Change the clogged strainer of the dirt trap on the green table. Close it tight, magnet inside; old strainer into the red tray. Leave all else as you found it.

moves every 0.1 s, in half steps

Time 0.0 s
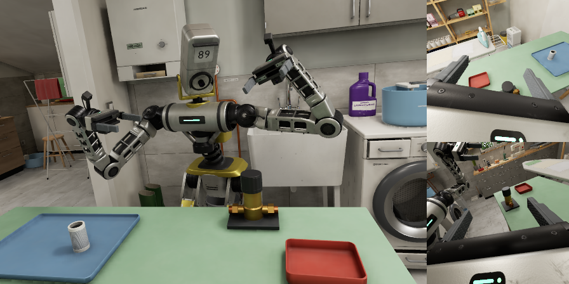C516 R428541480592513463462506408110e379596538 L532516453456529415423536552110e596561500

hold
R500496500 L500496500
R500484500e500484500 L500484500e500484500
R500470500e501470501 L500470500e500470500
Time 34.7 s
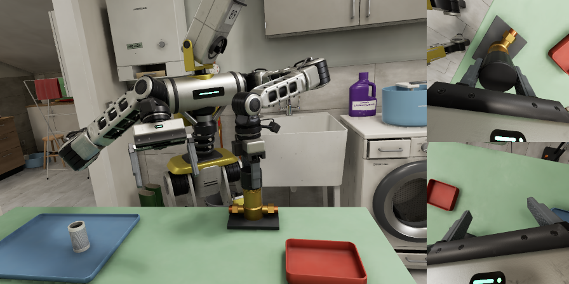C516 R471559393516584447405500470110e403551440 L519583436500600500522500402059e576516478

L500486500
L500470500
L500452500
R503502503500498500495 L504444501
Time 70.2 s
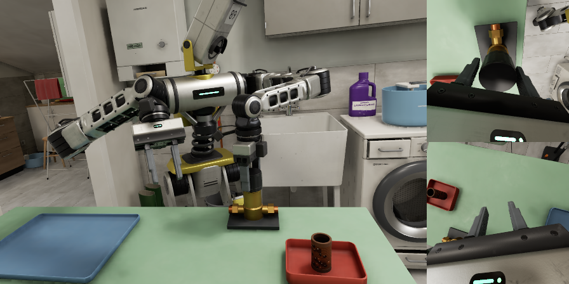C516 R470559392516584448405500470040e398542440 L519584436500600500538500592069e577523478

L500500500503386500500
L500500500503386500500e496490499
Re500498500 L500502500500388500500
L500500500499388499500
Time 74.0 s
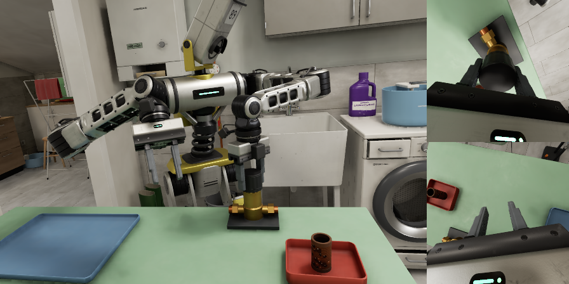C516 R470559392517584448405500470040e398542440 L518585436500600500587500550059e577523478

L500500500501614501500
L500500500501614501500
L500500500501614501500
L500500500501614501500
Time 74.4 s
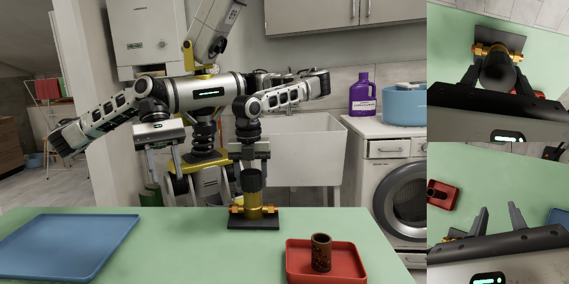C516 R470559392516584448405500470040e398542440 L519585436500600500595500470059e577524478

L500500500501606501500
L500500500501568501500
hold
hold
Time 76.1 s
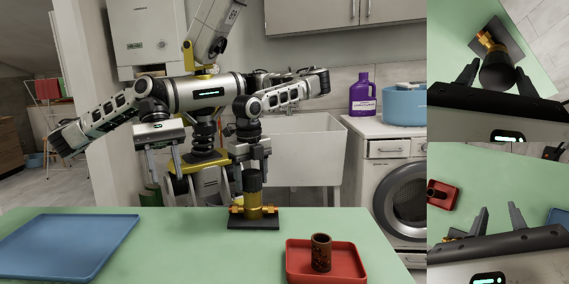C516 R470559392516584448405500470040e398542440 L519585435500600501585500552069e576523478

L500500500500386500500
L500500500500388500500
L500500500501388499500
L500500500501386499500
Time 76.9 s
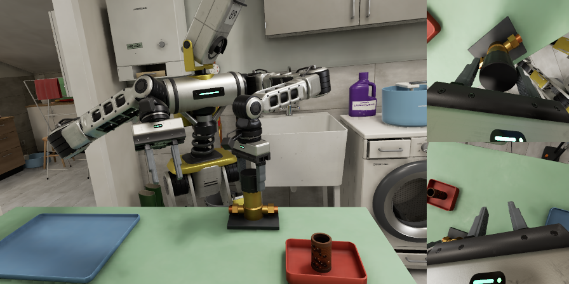C516 R470559392517584448405500470040e398542440 L519585436499600500440499580069e577522478

L500500500501386499500
L500500500501386499500
L500500500499386499500
L500500500499386499500e501490501
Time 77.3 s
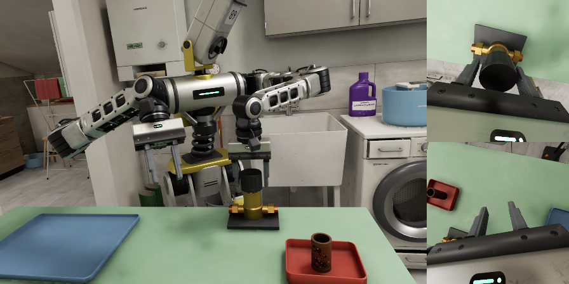C516 R470559392516584448405500470040e398542440 L519585435500600500400500509069e576521478

L500500500500388500500
L500500500503388500500
L500500500501410499500
L500500500500454500500
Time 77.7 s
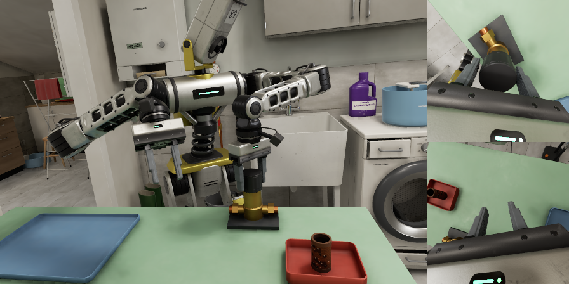C516 R470559392517584448405500470040e398542440 L519585435500600501422500437069e576520478

hold
L500500500500500500500
L500500500500502500480
hold
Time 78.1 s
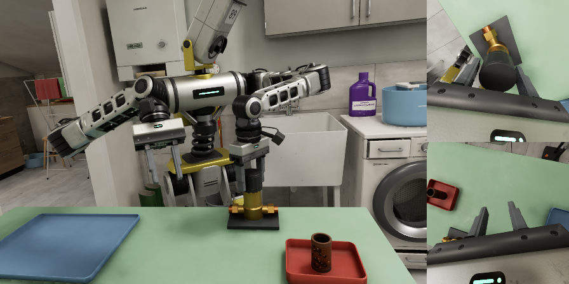C516 R470559392516584448405500470040e398542440 L519585436499600500426500433058e576520478

hold
hold
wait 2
L500500500500546500500
L500500500500592500500
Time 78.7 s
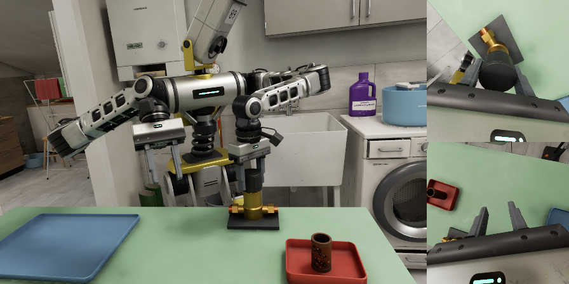C516 R470559392517584448405500470040e398542440 L519585436500600501413500452058e576520478

L500500500500612500500
L500500500499614501500
L500500500499614501500
L500500500499614501500
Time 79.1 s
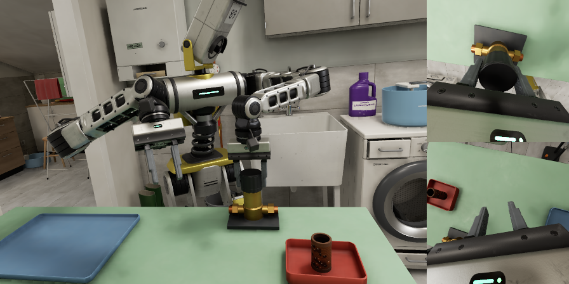C516 R470559392517584448405500470040e398542440 L519585436500600501405500532058e576522478

L500500500499614501500
L500500500500614503500
L500500500500614503500e500498500
L500500500500614503500
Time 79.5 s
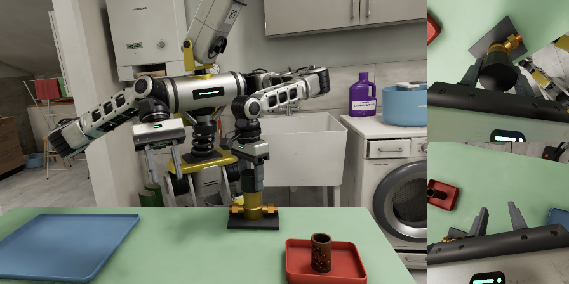C516 R470559392516584448405500470040e398542440 L519585436501600500460500592058e576522478

L500500500500614503500
L500500500500614503500
L500500500500614503500
L500500500503614503500
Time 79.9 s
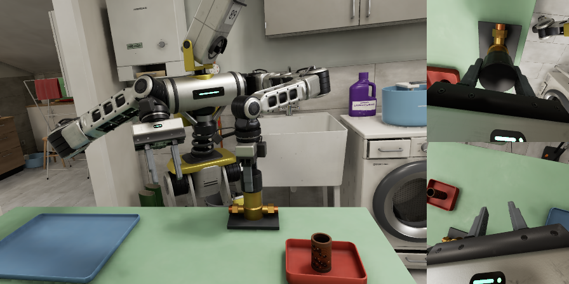C516 R470559392517584448405500470040e398542440 L519585435501600500541500591058e576522478

L500500500503614503500
L500500500501614501500
L500500500501614501500
L500500500501614501500
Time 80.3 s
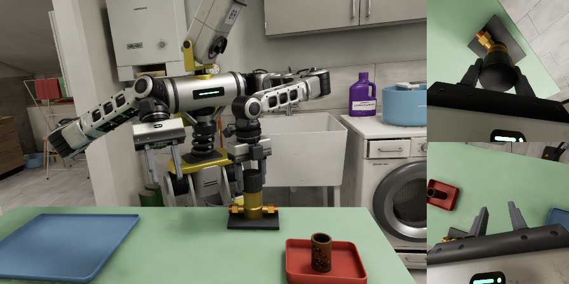C516 R470559392517584448405500470040e398542440 L519585435500600499595500531058e577524478

L500500500501614501500
L500500500501614501500
L500500500501614501500
L500500500501606501500
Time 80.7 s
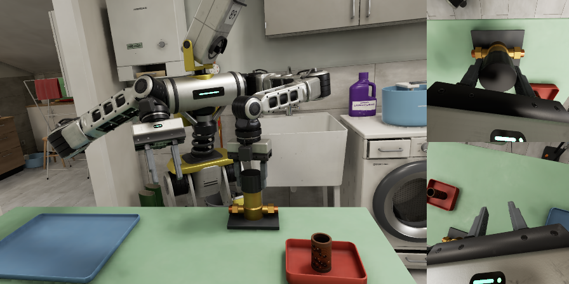C516 R470559392517584448405500470040e398542440 L519585435500600499587500451058e577524478

L500500500501568501500
hold
hold
hold
L500500500503500500511
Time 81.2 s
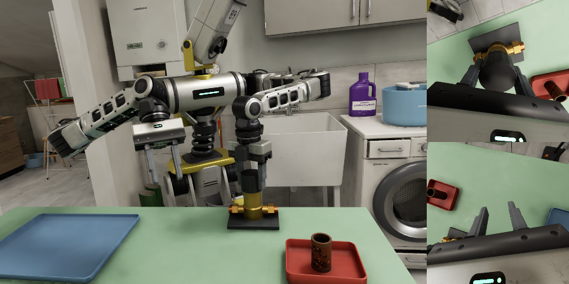C516 R470559392517584448405500470040e398542440 L519585435500600499576500434058e577525478

hold
hold
hold
L500500500500476500500e501490501
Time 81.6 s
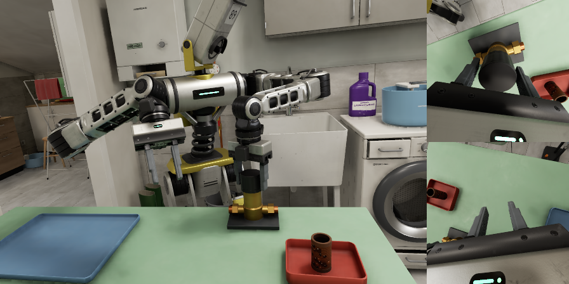C516 R470559392516584448405500470040e398542440 L519585435500600500575500434069e577525478

L500500500500432500500
L500500500500400500500
L500500503500390500500
L501500501500390500500
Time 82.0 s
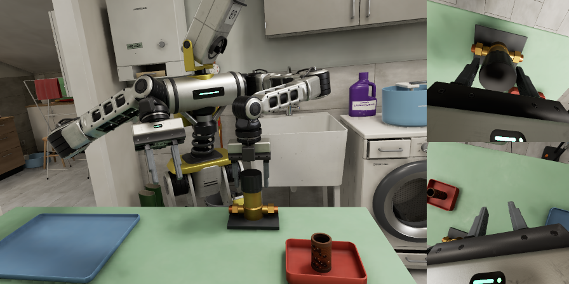C516 R470559392516584448405500470040e398542440 L519585436500600500600500491069e577523478

L500500500501388499500
L500500500501388499500
L500500500500388500500
L500500500500388500500
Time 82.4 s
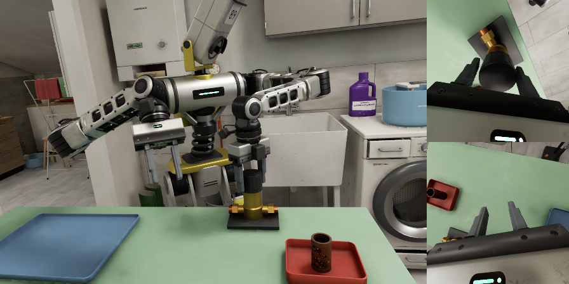C516 R470559392517584448405500470040e398542440 L519585436500600500575500566069e577523478

L500500500500388500500
L500500500500390500500
L500500500500390500500
L500500500500388500500
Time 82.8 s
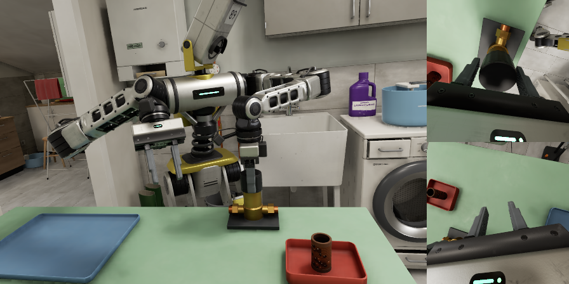C516 R470559392516584448405500470040e398542440 L519585436500600500503500600069e577523478

L500500500500388500500e500494500
L500500500501390499500
L500500500501390499500
L500502500500388500500
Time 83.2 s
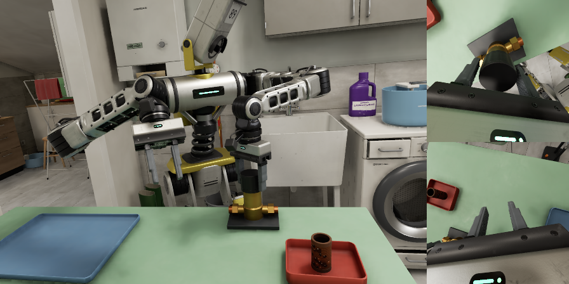C516 R470559392517584448405500470040e398541440 L519585436500600501429499571069e576522478

L500500500500388500500
L500500500500388500500e496488499
L500500500501388499500
L500498500501388499500
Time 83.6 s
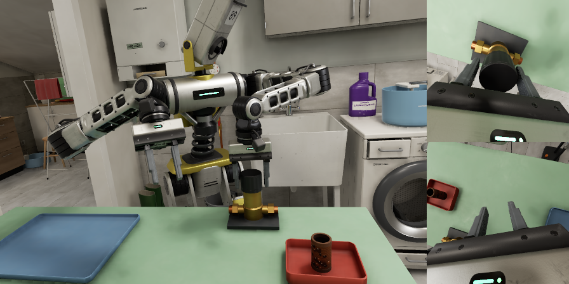C516 R470559392516584448405500470040e398542439 L519585436499600501400499496069e576521478

L500498500500390500500
L500500500500390500500
L500500500501388499500
L500500500501412499500
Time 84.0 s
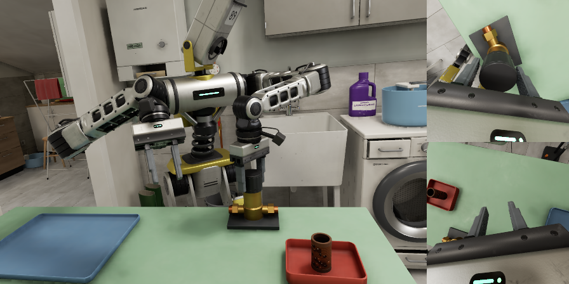C516 R470559392516584448405500470040e398542439 L519585436499600500434500425069e576520478

L500500500500456500500
hold
hold
L500500500500502500479
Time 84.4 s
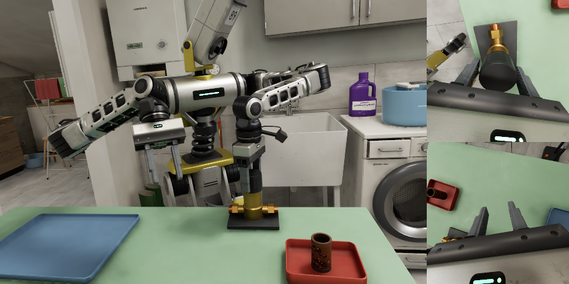C516 R470559392516584448405500470040e398542439 L519585436499600500450500413069e576519478

hold
hold
hold
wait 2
L500500500500544500500
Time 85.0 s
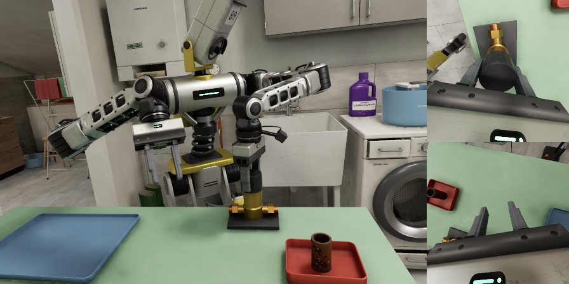C516 R470559392517584448405500470040e398542439 L519585435499600500450500414059e576519478

L500502500500588500500
L500502500500606500500
L500502500500608500500
L500502500499608501500
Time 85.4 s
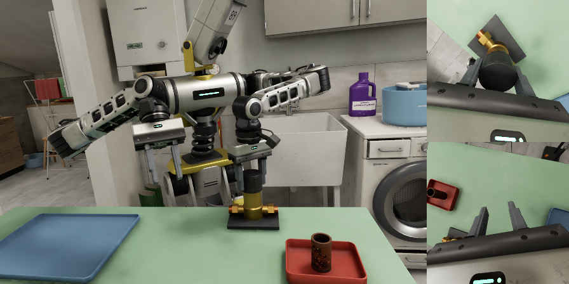C516 R470559392517584448405500470040e398542439 L519585435500600501406500467059e576521478

L500502500499608501500
L500502500499608501500
L500502500499608501500
L500502500499608501500
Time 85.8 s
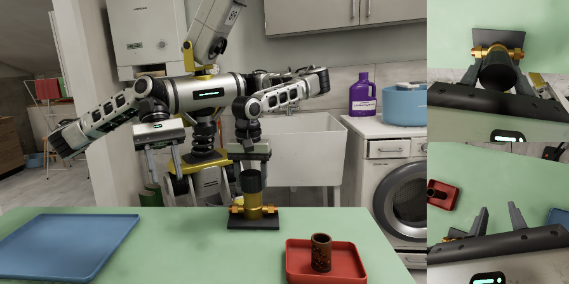C516 R470559392517584448405500470040e398542439 L519585435500600501410500544059e576522478

L500502500500608503500
L500502500500608503500
L500502500500608503500e500496500
L500502500500608503500
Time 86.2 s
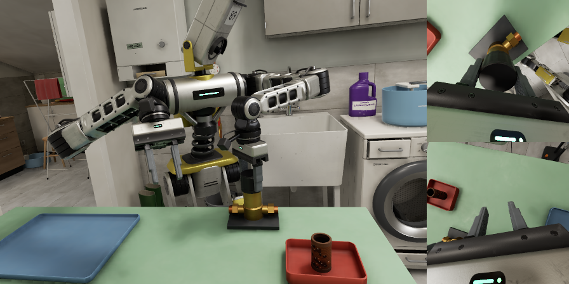C516 R470559392517584448405500470040e398542439 L518585435501600500468500595059e576522478

L500502500500608503500
L500502500500608503500
L500502500503608503500
L500502500503608503500
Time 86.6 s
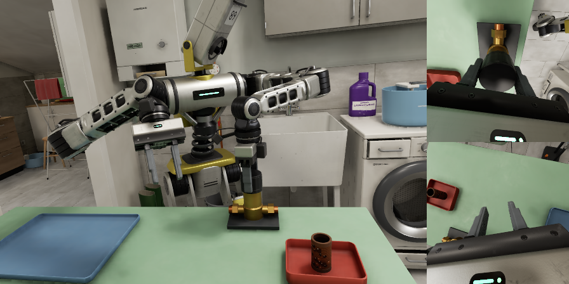C516 R470559393517584448405500470040e398542439 L518585436501600500545500590059e576523478

L500502500503608503500
L500502500501608501500
L500502500501606501500
L500502500501590501500
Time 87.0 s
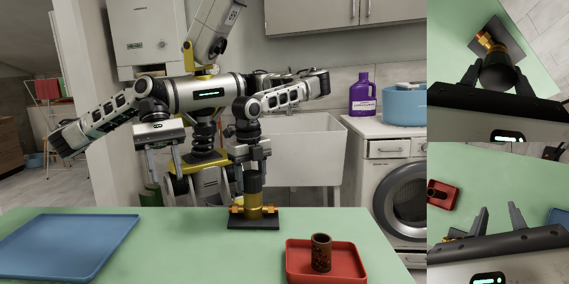C516 R470559393517584448405500470040e398542439 L519585436500600499595500532059e577524478

L500502500501574501500
L500502500501566501500
L500500500501564501500
L500500500499542501500
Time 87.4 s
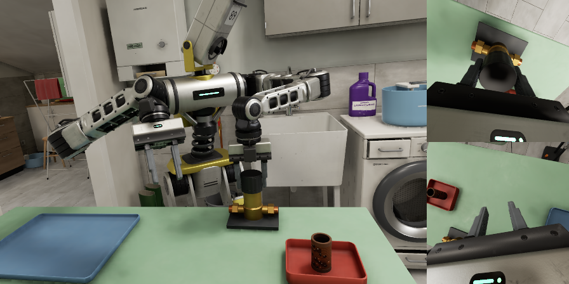C516 R470559392517584448405500470040e398542439 L519586436500600501599500487058e577524478

L500500500499522501500
hold
hold
L500500500500508500536
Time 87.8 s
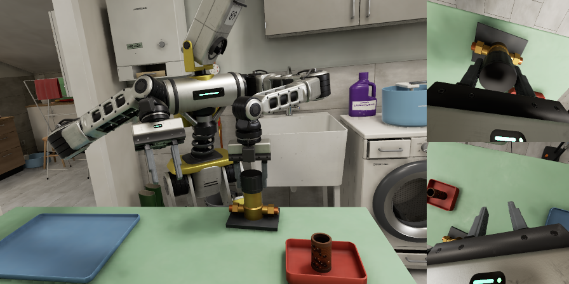C516 R470559392517584448405500470040e398542439 L519586436500600500598500481058e577524478

hold
hold
hold
L500498500
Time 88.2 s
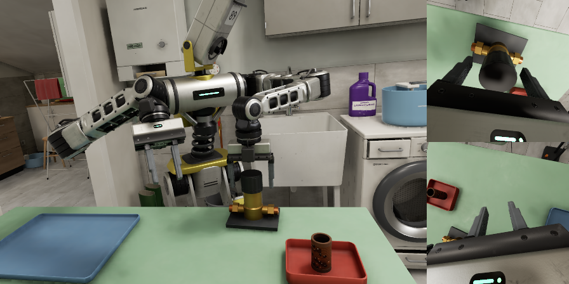C516 R470559392516584448405500470040e398542439 L519586436500600500597500478094e577524478

L500484500
L500466500
L500444500
L499430501499500501500
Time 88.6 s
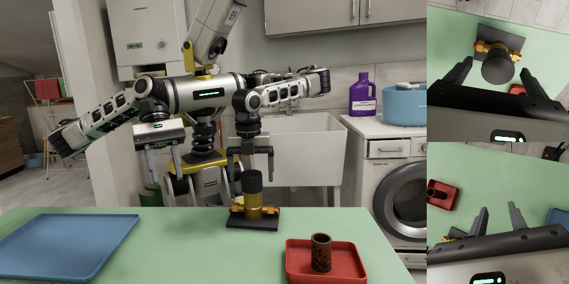C516 R470559392516584448405500470040e398542439 L519579436500600500597500477094e577521478

L497420506496496501500e504454507
L496420513491490503500e510450513
L491428523484484507500
L487442532477478511500
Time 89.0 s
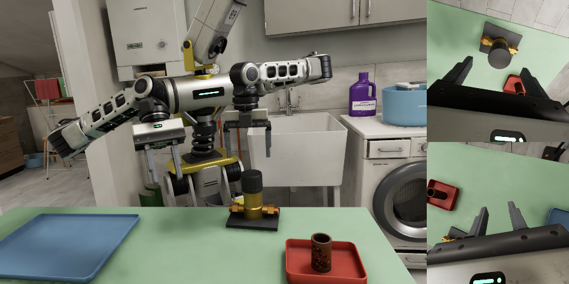C516 R470559392517584448405500470040e398542440 L518563438497600493599501484094e580512481

L485460534473474512500
L485478534474474511500
L485490534474474511500
L485496534474474511500
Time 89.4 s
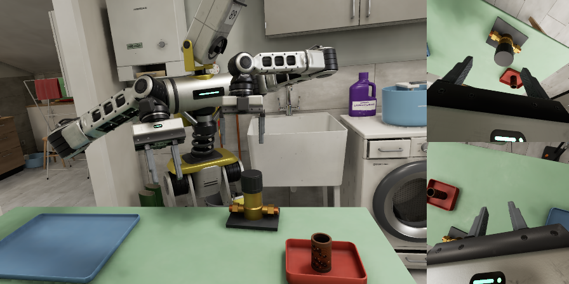C516 R470559392517584448405500470040e398542440 L514557446493596473600508502094e586508487

L488498528479478510500
L493500521484484507500
L497500511
hold
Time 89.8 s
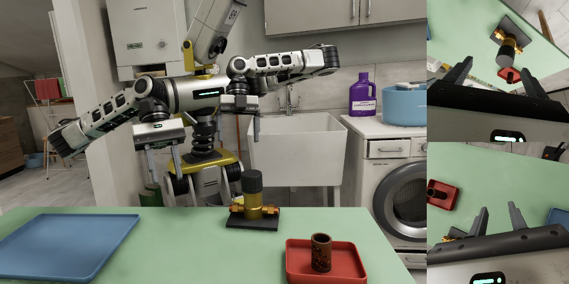C516 R470559392517584448405500470040e398542440 L513556450492591460598514512094e587507489

L500500500500500500500
hold
hold
hold
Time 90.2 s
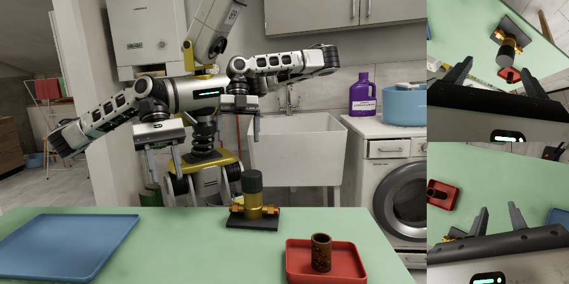C516 R470559392516584448405500470040e398542440 L513556450492591460598514512094e587507489

hold
hold
hold
hold
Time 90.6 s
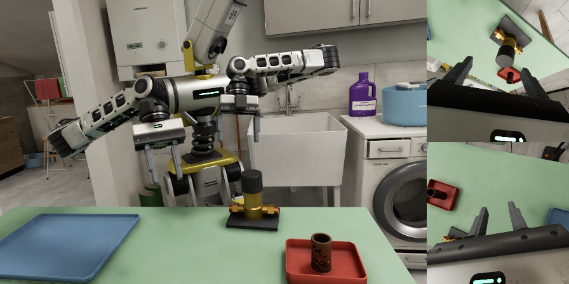C516 R470559392516584448405500470040e398542440 L513556450492591460598514512094e587507489

done
